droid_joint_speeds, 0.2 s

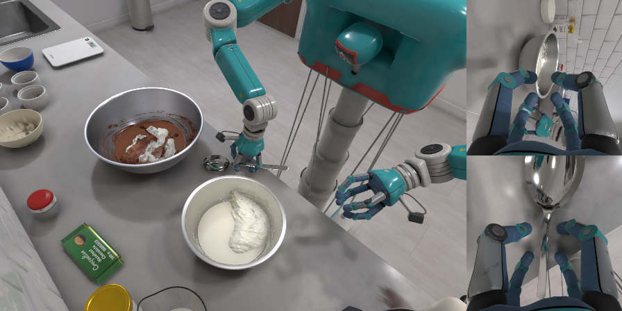R joints 73 26 -90 86 70 -73 -107, 452 -90 921, 10 -8 -99, -99 -10 -9, 47, tips 0 -30 123, 30 0 123, 0 30 123, -30 0 123. L joints 81 70 -122 131 -33 -53 -9, 461 221 1063, 83 -42 -37, 55 51 66, 29, tips 0 21 123, 21 0 123, 0 -21 123, -21 0 123. Torso joints 590. Camera 900 286 1614, -48 -45 -75, -72 69 4

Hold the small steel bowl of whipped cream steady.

[0.00, 0.17, 0.06, 0.38, -0.15, 0.07, 0.30, 0.63, 0.000, 0.000, 0.000, 0.000, 0.000, 0.000, 0.000, 0.000, 0.000, 0.000, 0.000, 0.000, 0.00, 0.00, 0.00, 0.00, 0.00, 0.00, 0.00, 0.77, 0.000, 0.000, 0.000, 0.000, 0.000, 0.000, 0.000, 0.000, 0.000, 0.000, 0.000, 0.000, 0.000]
